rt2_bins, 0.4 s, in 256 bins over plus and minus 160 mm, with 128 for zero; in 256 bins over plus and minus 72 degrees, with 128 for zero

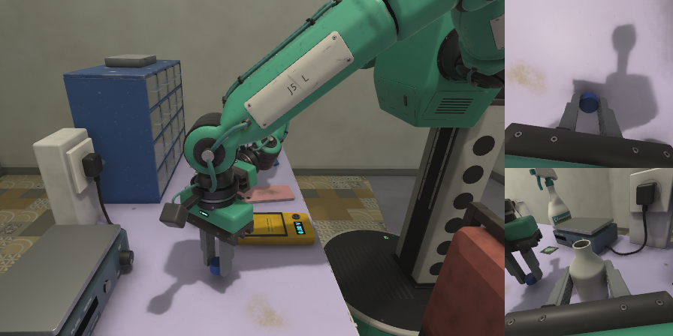R 697 355 77, 70 69 -18, 70 -71 -2, 45. L 650 509 34, 0 0 -100, 77 -63 -1, 27. Camera 618 888 375, -5 -91 -41, -100 4 3

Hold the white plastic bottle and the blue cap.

0 119 101 144 133 150 123 174 116 111 165 128 128 161 216
